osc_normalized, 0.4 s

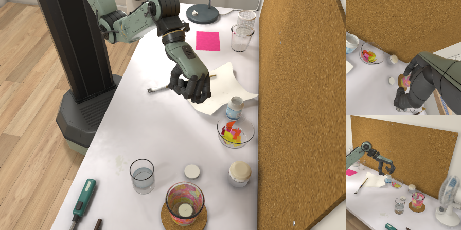R 785 52 187, 18 -32 -93, 97 23 10, 24, tips 22 23 130, 23 81 131, 8 53 90, -14 49 80. Camera 1231 -294 786, -53 36 -77, 55 83 1

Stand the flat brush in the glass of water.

[-0.449, 0.306, -0.277, 0.191, 0.038, -0.264, 0.75, -0.003, 0.027, 0.000, 0.000, 0.000, 0.000, 0.000, 0.000, 0.000, 0.000, 0.000, 0.000]
